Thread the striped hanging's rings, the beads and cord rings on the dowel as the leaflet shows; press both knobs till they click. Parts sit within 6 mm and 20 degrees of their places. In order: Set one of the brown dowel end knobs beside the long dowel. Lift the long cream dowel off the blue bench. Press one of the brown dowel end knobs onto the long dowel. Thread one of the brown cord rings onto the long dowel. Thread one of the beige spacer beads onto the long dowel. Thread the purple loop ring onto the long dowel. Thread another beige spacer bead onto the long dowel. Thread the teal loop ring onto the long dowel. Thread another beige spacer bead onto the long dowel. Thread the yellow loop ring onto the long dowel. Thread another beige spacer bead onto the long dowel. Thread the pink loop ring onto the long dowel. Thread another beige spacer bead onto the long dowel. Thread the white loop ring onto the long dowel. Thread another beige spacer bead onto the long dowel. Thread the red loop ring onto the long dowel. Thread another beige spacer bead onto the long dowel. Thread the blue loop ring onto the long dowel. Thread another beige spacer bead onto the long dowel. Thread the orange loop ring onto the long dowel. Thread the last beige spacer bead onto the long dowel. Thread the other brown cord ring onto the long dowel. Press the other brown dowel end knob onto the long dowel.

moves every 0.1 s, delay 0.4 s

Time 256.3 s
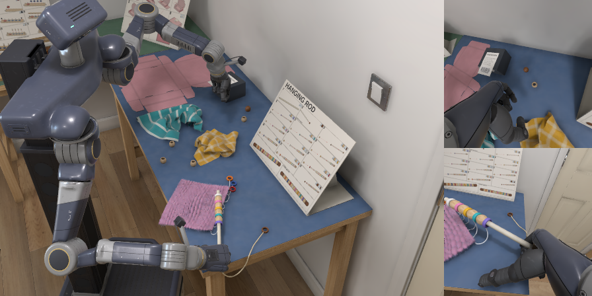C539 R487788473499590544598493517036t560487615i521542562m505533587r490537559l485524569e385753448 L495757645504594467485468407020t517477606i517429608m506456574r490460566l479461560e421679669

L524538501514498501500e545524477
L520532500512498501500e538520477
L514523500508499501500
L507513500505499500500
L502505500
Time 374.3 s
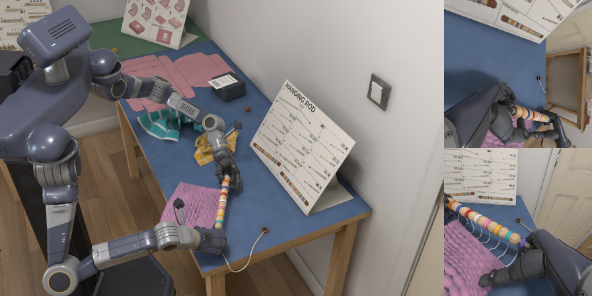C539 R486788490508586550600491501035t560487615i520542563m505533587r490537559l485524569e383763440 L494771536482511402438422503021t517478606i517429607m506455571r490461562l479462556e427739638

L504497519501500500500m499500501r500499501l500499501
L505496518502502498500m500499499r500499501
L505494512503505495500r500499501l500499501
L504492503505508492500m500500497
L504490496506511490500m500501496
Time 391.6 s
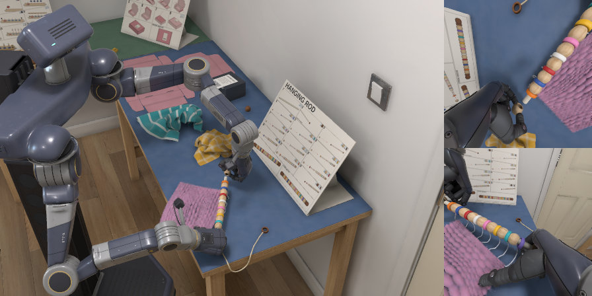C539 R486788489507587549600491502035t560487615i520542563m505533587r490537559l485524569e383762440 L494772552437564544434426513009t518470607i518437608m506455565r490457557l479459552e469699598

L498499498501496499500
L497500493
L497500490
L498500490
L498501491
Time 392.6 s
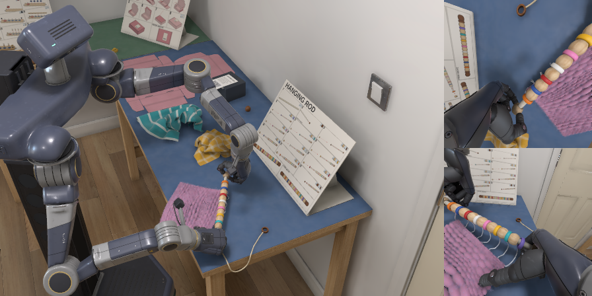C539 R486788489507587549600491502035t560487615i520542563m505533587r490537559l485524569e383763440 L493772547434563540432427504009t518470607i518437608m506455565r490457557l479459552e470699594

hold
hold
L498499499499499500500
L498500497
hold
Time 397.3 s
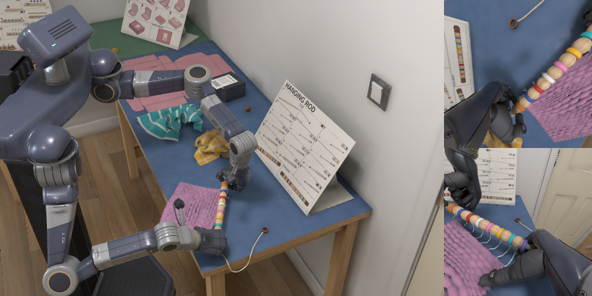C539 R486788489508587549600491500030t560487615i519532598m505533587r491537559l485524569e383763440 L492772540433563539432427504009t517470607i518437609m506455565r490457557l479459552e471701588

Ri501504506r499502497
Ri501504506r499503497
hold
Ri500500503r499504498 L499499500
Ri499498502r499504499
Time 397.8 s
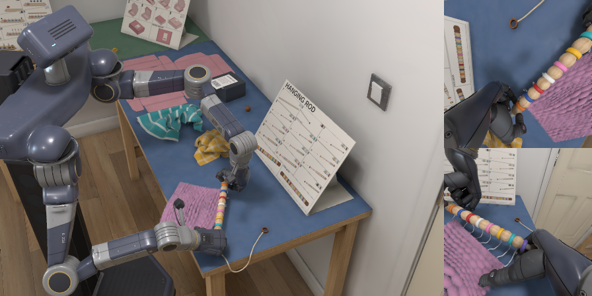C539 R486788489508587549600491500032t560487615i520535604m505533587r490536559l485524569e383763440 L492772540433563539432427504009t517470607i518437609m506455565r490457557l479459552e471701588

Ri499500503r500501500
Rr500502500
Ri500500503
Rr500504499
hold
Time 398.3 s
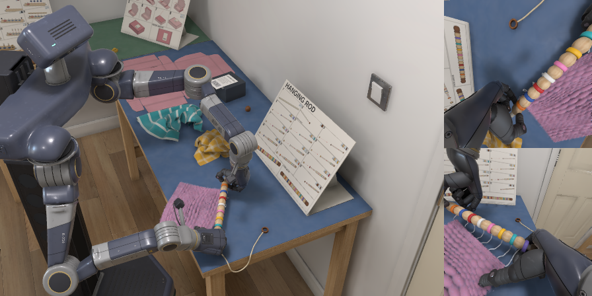C539 R486788489507587549600491501034t560487615i520538612m505533587r490537559l485524569e383763440 L491772539433563539432426504009t517470607i518437609m506455565r490457557l479459552e471701588

Ri499498501
Ri499498501r499504498
hold
hold
L499500499
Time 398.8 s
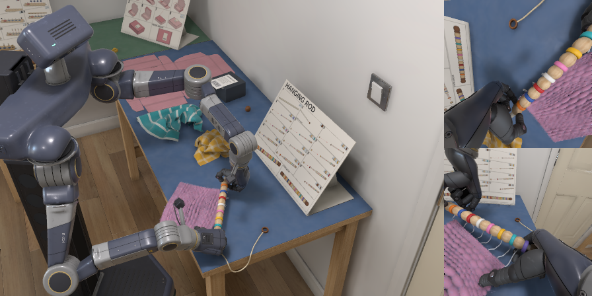C539 R486788489508587549600491500035t560487615i521542617m505533587r491537560l485524569e383763440 L491772539433564539432427504009t517470607i518437609m506455565r490457557l479459552e471701588

L499500497e500497495
L499500495
L499499495
Lt502497498
L499499499
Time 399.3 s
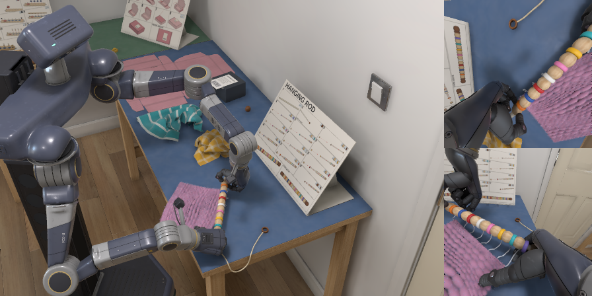C539 R486788489508587549600491500036t560487615i521543619m505533587r491537559l485524569e383763440 L491773539433564539432427504009t517470607i518437609m506455565r490457557l479459552e471700587

hold
hold
hold
L496500500499499500500
L492501501499497500500
Ri499499498r499501499 L491502501499496500500
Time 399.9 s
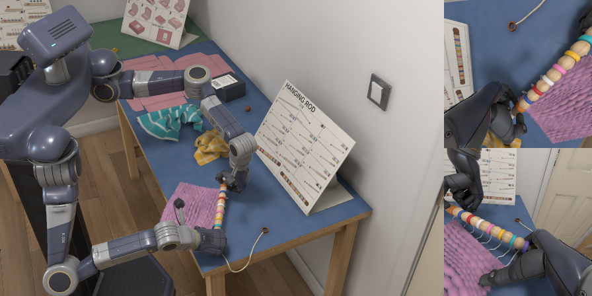C539 R486788489508587549600491500036t560487615i521543619m505533587r491537559l485524569e383763440 L491773538433564539432427504009t518470607i518438609m506455565r490457557l479459552e471700586

Ri499501499r499502499 L492501500499497500500
Ri500504500r499503498 L494500499499498500500
Ri499503499 L497500499
Ri500500499 L498500498
Ri500497499r499504498 L498500498
hold
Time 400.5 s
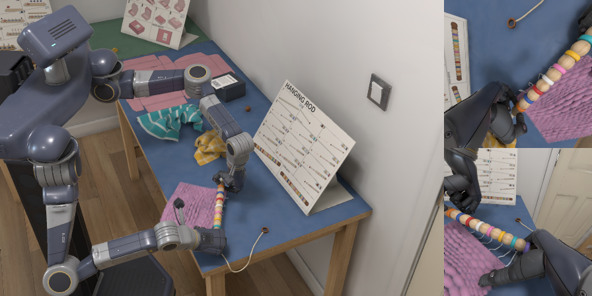C539 R486788490507587549600491501036t560487615i520542617m505533587r490536559l485524569e383763440 L488773538432564535432427502009t519470607i518438608m506455565r490457557l479459552e471701589

hold
hold
hold
Ri500496496r500501500
Ri500494495r500502499
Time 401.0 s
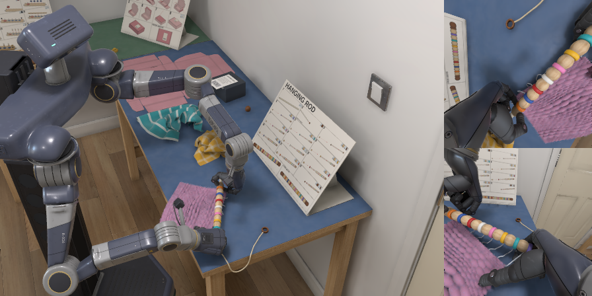C539 R486788489507587549600491501035t560487615i520542616m505533587r490537559l485524569e383763440 L488774537431564534432427501009t519470607i518438608m506455565r490457557l479459552e471701588

Ri499492493r500503499
Ri499495495r500504498
Ri499496495
Ri499498496
Ri499499496
Rr498504498
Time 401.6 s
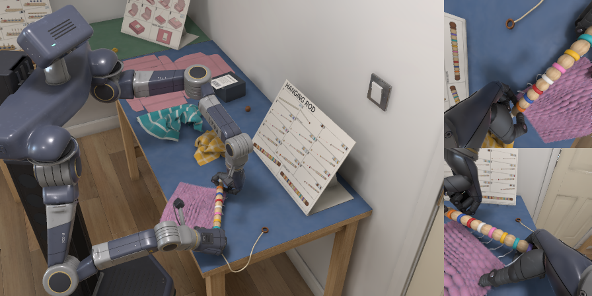C539 R486788489507587549600491501032t560487615i520535610m505533587r490537559l485524569e383763440 L488774537431564534432427501009t519470607i518438608m506455565r490457557l479459552e471701588

hold
hold
hold
Lt499496498
Lt499499499i500503498m500500501r500501501l500500501
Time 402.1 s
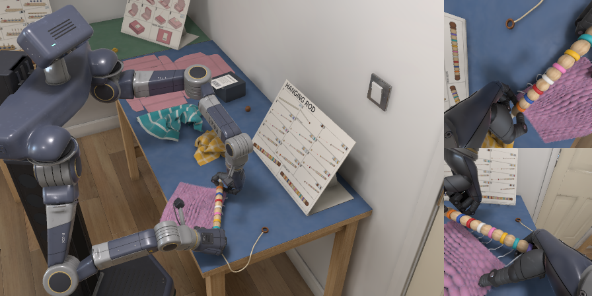C539 R486788489507587549600491501031t560487615i518533605m505533587r490537559l485524569e383763440 L488774537431564534432427501009t519470607i518438608m506455565r490457557l479459552e471701588

Lt498505500i499494499m500501505r500501502l501501504
Lt497510501i498488499m500502508r500501505l500501503
Lt498511501i499487500m500501508r500501504l500502505
Lt499508501i499491500l500501504
Ri500499499r500501499 Lt500504499m500499502r500500502l501501503
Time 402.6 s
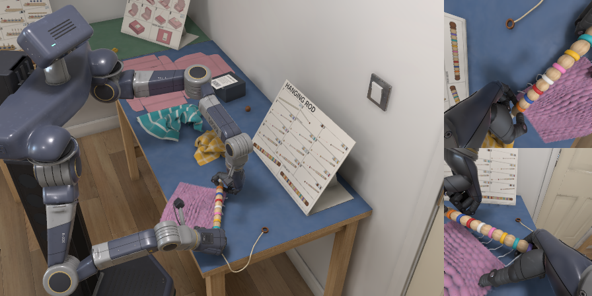C539 R486788489507587549600491501031t560487615i518533605m505533587r490537559l485524569e383763440 L488774537431564534432427501010t518471606i518437608m506456566r490458558l479459553e471701588

Ri500499498r501502498 Lr500500502
Rr501503498 Lr500500502l500500501
Ri500499498 Lr500500502
Ri501499498 Lr500500502
Rr498504498 L500499500
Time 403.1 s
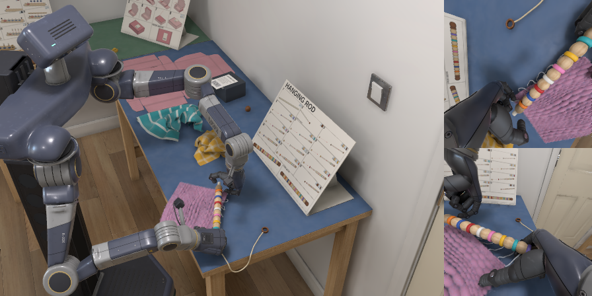C539 R486788489507587549600491501031t560487615i518533604m505533587r490536559l485524569e383763440 L488774537431564534432427501028t516483607i516424608m506457574r490459563l479461559e471701588

L500498500r500501501
L502496499
L505494498
L509490496
L511486494
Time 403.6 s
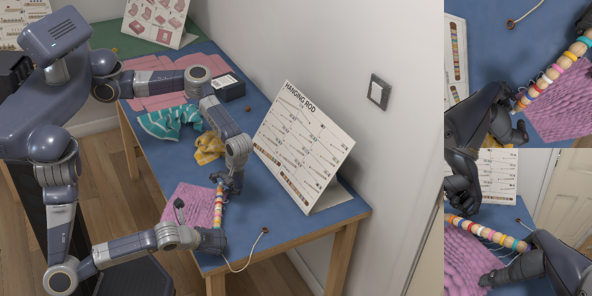C539 R486788489507587549600491501031t560487615i519533602m505533587r490537559l485524569e383763440 L488773537431564534432427501028t516483606i516423608m506456574r490459566l478461560e471701588

L512483493
L511482494
L508486496
L505490498
L502494499
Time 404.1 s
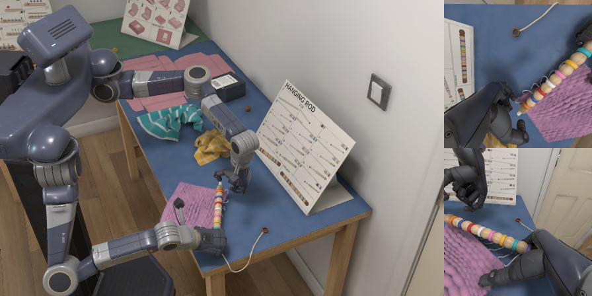C539 R486788489507587549600491501031t560487615i519533602m505533587r490537559l485524569e383763440 L493768534431564534432427501028t516483606i516423608m506456574r490460566l478461560e471699583

hold
hold
hold
hold
R501499505503501501500 L504503494495505497500t501495500i501505500
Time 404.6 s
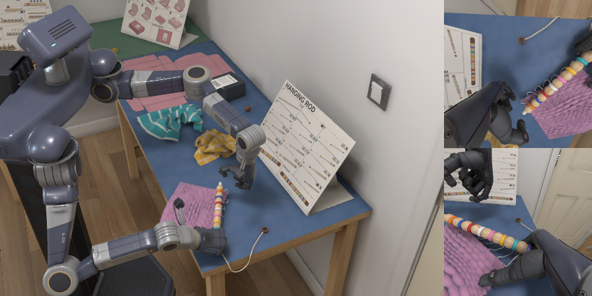C539 R486788489507587549600491501031t560487615i519533602m505533587r490537559l485524569e383763440 L496763532431564534432427501028t516483606i516423608m506456574r490460566l478461560e471697581

R503499510505503502500 L510507487491510493500e500499499
R503499512506504502500 L512508485490512492500
R503499511506505502500 L512508485490511492500t500500499
R502498509505504502500 L512508485489511492500t500498499i500503499m500500497r500500498l501499498
R501498507503502501500 L512508485489512492500t500502500i500501500m499500500r500499500l501500500
R501499504502501500500 L512508485490512491500t499500500i500503499m500500499r500500499l500500499
R500499502501501500500 L511508485490511491500t500500501i500499501m500500502r500500501l500500501
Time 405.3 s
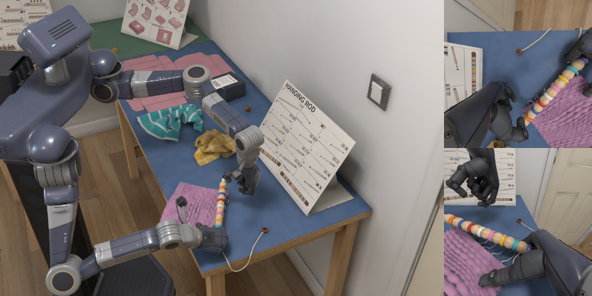C539 R487788493507583555600494496031t560487615i520533602m505533587r490537559l485524569e384765443 L501766527443574535427434520021t517478606i517428608m506456574r490460566l478461560e471698581

R499499501 L511508486489511492500l500500501
L512508486489511492500m500500501
L512509486489512492500
L512509486489512492500e499509505
L512508486489511492500e499510504
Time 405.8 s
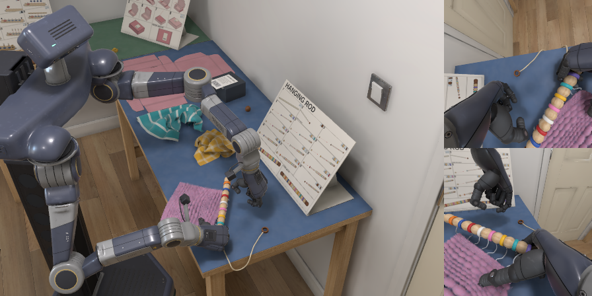C539 R488787496508581558600496492031t560487615i519533602m505533587r490537559l485524569e385766445 L509772518463588530426452547020t516478606i517430607m506456574r490460565l479461559e471702584

L512509486490511492500
L512509486490511492500
L512509486489511492500
L511508488490511492500
L510507489491510493500
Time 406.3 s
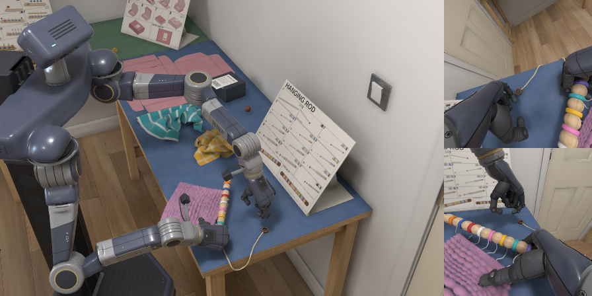C539 R488787496508581558600496492031t560487615i519533602m505533587r490537559l485524569e385766445 L517777510482597518433474570020t517478607i517429608m506456574r490460566l479461560e470708586

L507505491493507494500
L504504495495504496500
hold
L500500501
hold
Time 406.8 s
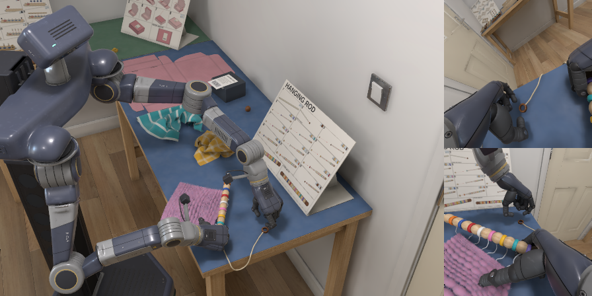C539 R488787496508581558600496492031t560487615i519533602m505533587r490537559l485524569e385766445 L525782502497600503447496585020t517478607i517429608m506456574r490460566l479461560e469717586

hold
hold
hold
hold
L498499500
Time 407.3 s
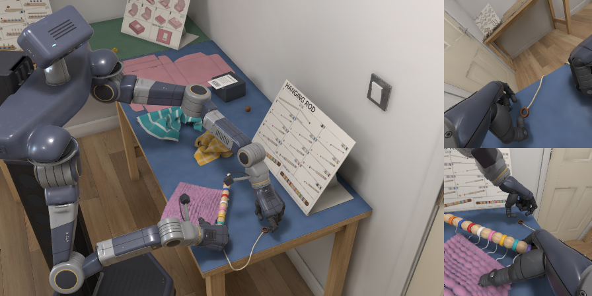C539 R488787496508581558600496492031t560487615i519533602m505533587r490537559l485524569e385766445 L526783501500600500449500586020t517478607i517429608m506456574r490460566l479461560e468718586

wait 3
L499507501500501500500
L499514501
L499515500
L499512500
L499508500
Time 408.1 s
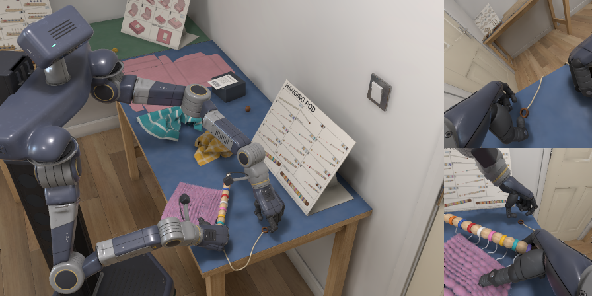C539 R488787496508581558600496492031t560487615i519533602m505533587r490537559l485524569e385766445 L526784501500600500449500586020t517478607i517429608m506456574r490460566l479461560e468719586

L499504501
L499501501
hold
hold
hold
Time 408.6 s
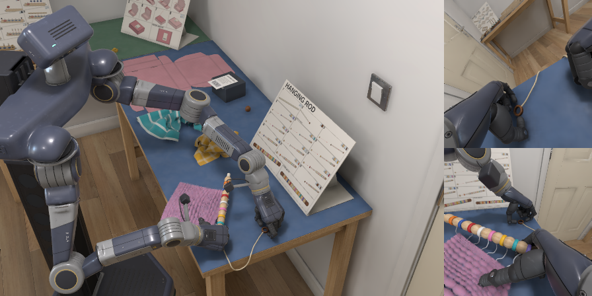C539 R488787496508581558600496492031t560487615i519533602m505533587r490537559l485524569e385766445 L526790501500600500450500586020t517478607i517429608m506456574r490460566l479461560e467723584

Lt500495500i500505500
hold
Lt501495500i501505500
Li501505500
Li501505500
Lt500499500i500505500
Lt500501499i500501499
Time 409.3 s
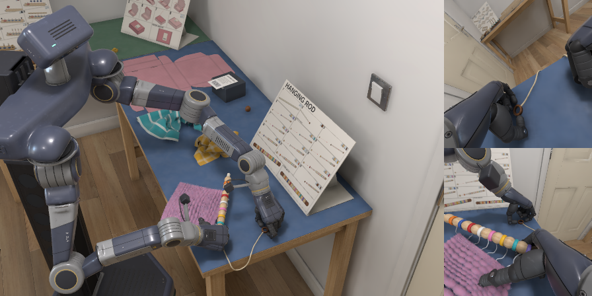C539 R488787496508581558600496492031t560487615i519533602m505533587r490537559l485524569e385766445 L526790501500600500450500586014t517474607i517433608m506456574r490460566l479461560e467723584

Lt500499498i500502498m500500499r500500499l500500499
Lt500497498i500503498m500500497r500500497l500500497
Ll501500497
Lt500497499i501504499m500500497r500500497
Lm500500497r500500497l501499498
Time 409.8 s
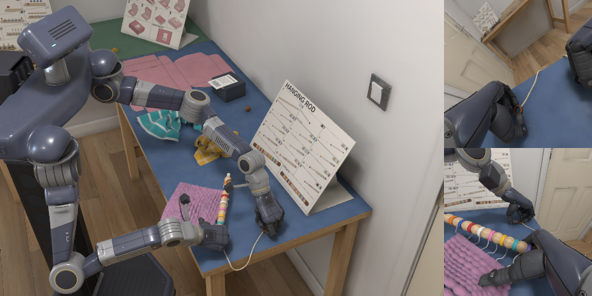C539 R488787496508581558600496492031t560487615i519533602m505533587r490537559l485524569e385766445 L526790501500600500450500586011t517473607i518437608m506456574r490460566l479461560e467723584

Li501505498m500500497l500500498
Lm500500497r500500497l500500498
Lm500500497r500500497l500500498
Ri500499499m500499493r500501499
Ri501499498r500502498 Lm500500497r500499498l500499498
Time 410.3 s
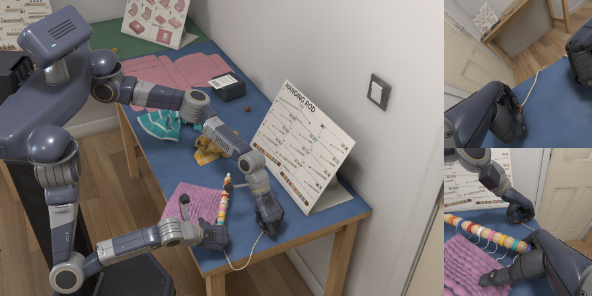C539 R488787496508581558600496492031t560487615i519533602m505533587r490537559l485524569e385766445 L526790501500600500449500586009t518471606i518437608m506456570r490460562l479460556e467723584

Ri501499497m500499493r500503498
Rm500501495
Rm500502495r499504498 Lm500499499r499498499l500499499
Ri501500498m500502496r498504498
hold
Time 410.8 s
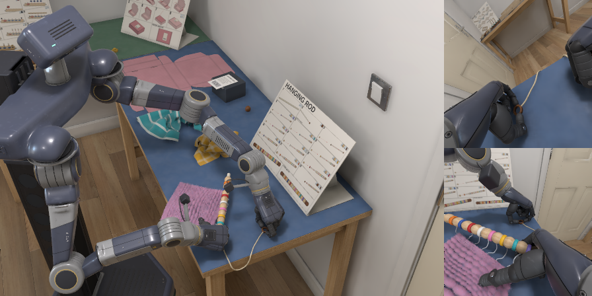C539 R488787496508581558600496492030t560487615i520532601m505532581r491536559l485524569e385766445 L526790501500600500450500586009t518471606i518437608m506456565r491460558l479460553e467723584

hold
hold
hold
L499491501e502493501
L499483503500499500500e503489505
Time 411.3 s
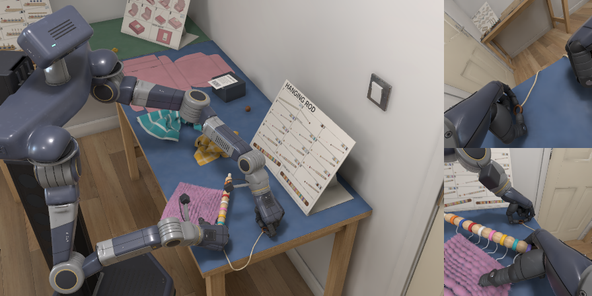C539 R488787496508581558600496492031t560487615i521532598m505534575r490537559l485524569e385766445 L526790501500600500450500586010t518471606i518437608m506455564r490458557l478459552e467723584

L498480508499497502500e503489510
L497482515499494506500
L497486523498491509500
L497490529497489511500
L496493532497487512500
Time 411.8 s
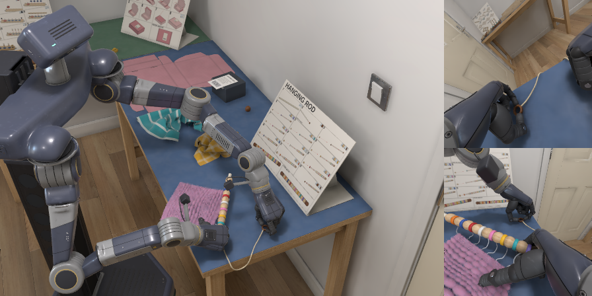C539 R488787496508581558600496492031t560487615i521532598m505534575r490537559l485524569e385766445 L526786501499600500449500586010t518471607i518437608m506455564r490458557l478459552e468719587

L496493533498487513500
L496493533498487513500e496497522
L496493532498487513500e495496522
L496494532497487513500e494498522
L496494533497487512500
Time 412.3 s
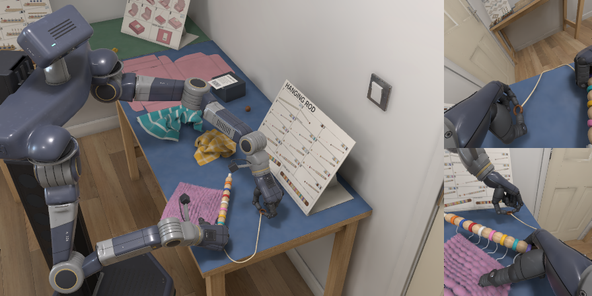C539 R488787496508581558600496492031t560487615i521532598m505534575r490537559l485524569e385766445 L523780515482598493433493574010t518471607i518437608m506455564r490458557l478459552e466718600

L496494534498487512500
L496494532498487513500
L495494530497487513500
L495495527497487513500
L494497520498488513500e495497510
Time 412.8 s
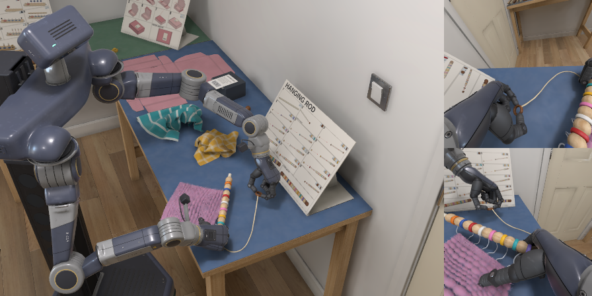C539 R488787496508581558600496492031t560487615i521532598m505534575r490537559l485524569e385766445 L520776532463591481420479556010t518471607i518437608m506455564r490458557l478459552e462717613

L493498513498488512500
L493498508498487512500
L492499505498487513500
L492500504498487513500
L492500504497487512500
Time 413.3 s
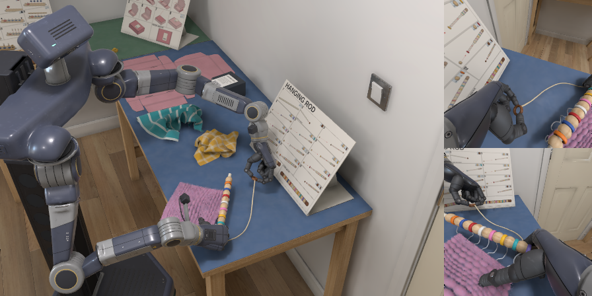C539 R488787496508581558600496492031t560487615i521532598m505534575r490537559l485524569e385766445 L517774546448578465416461538010t518471607i518437608m506455564r490458557l478459552e458716620

L492499503497487512500
L492499503498487513500
L491500504498487513500
L491500504497487512500
L491500503497487512500e494502507
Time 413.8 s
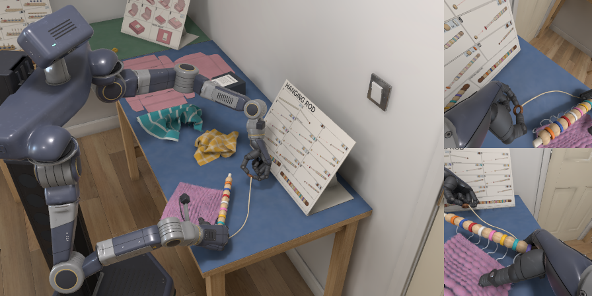C539 R488787496508581558600496492031t560487615i521532598m505534575r490537559l485524569e385766445 L513773548443563448420443519010t518471607i518437608m506455564r490458557l478459552e455719624

L491499504498487512500e495500507
L491499504498487512500e494502507
L491500503497487513500e492505507
L491500503497488513500e491505507
L491500504497488512500e492504507
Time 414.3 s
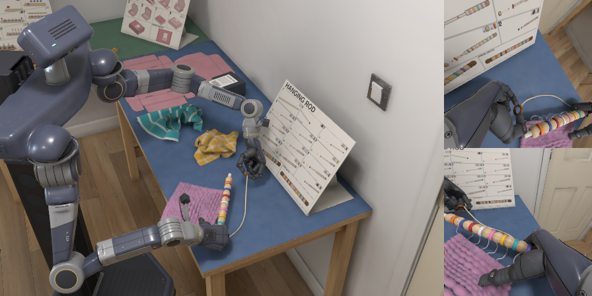C539 R488787496508581558600496492031t560487615i521532598m505534575r490537559l485524569e385766445 L509773549445546430433426504010t518471607i518437608m506455564r490458557l478459552e452720628

L490499503497487512500
L490499503498487512500
L490499503498487512500
L490500503497487513500
L490500503497487513500
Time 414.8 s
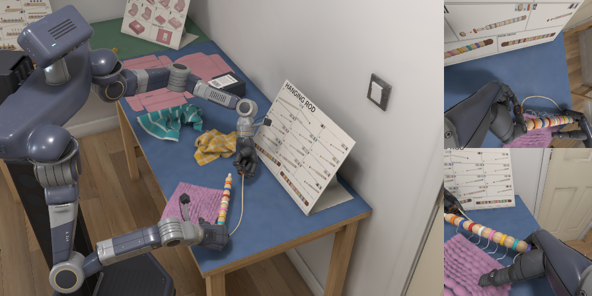C539 R488787496508581558600496492031t560487615i521532598m505534575r490537559l485524569e385766445 L505772550455530416452412494010t518471607i518437608m506455564r490458557l478459552e447722632

L490499503498488512500
L491499502498488511500
L491499502498489511500
L493499502498492508500
L495499501499495505500e496499504
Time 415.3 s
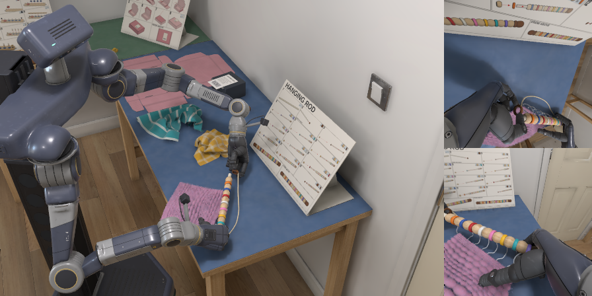C539 R488787496508581558600496492031t560487615i521532598m505534575r490537559l485524569e385766445 L501772551472517405477403490010t518471607i518437608m506455564r490458557l478459552e440725637

L497499500499497503500e499497502
L499499500
hold
hold
hold
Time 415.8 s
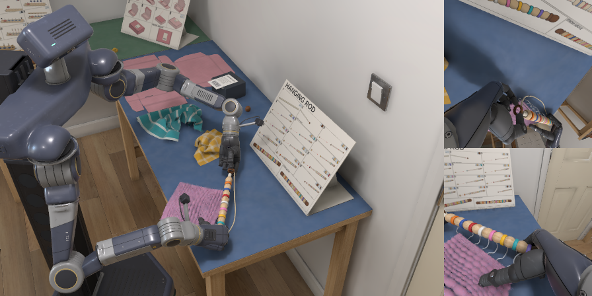C539 R488787496508581558600496492031t560487615i521532598m505534575r490537559l485524569e385766445 L498771552485510402493401490010t518471607i518437608m506455564r490458557l478459552e436726640

hold
L499500500497495500500
L498500500493491500500
L497500498494494500500
L498500495
L499500492
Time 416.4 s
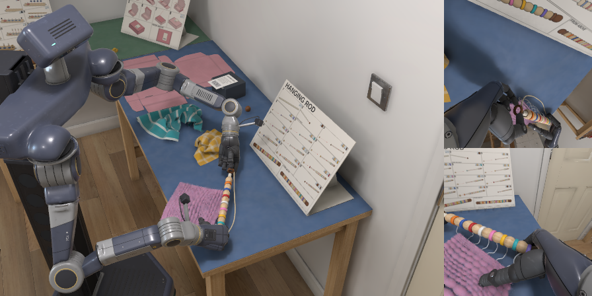C539 R488787496508581558600496492031t560487615i521532598m505534575r490537559l485524569e385765445 L498771552489508401494400493010t518471607i518437608m506455564r490458557l478459552e435727640

L498501492
L497500492
L497500492
L498500493
L498500494
